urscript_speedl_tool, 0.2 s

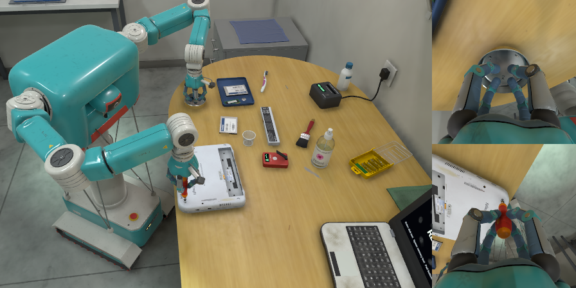R -73 800 656, -2 100 1, -98 -2 18, 17, tips 0 -15 121, 14 0 122, 0 15 122, -16 0 122. L -64 899 1207, 0 100 0, 16 0 -99, 22, tips 0 17 123, 18 0 123, 0 -18 123, -18 0 123. Base. Camera 1674, 2 69 72, 100 -3 0

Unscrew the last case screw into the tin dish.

speedl(in_tool([-0.004, 0.003, -0.006, 0.02, -0.05, 2.06]), a=5) # right
rq_move(251) # right
set_thumb([0.000, 0.000, 0.000]) # right
set_index([0.000, 0.000, 0.000]) # right
set_middle([0.000, 0.000, -0.005]) # right
set_ring([0.000, 0.000, 0.000]) # right
speedl(in_tool([0.000, 0.000, 0.000, 0.00, 0.00, 0.00]), a=5) # left
rq_move(211) # left
set_thumb([0.000, 0.000, 0.000]) # left
set_index([0.000, 0.000, 0.000]) # left
set_middle([0.000, 0.000, 0.000]) # left
set_ring([0.000, 0.000, 0.000]) # left
set_base([0.000, 0.000, 0.00])
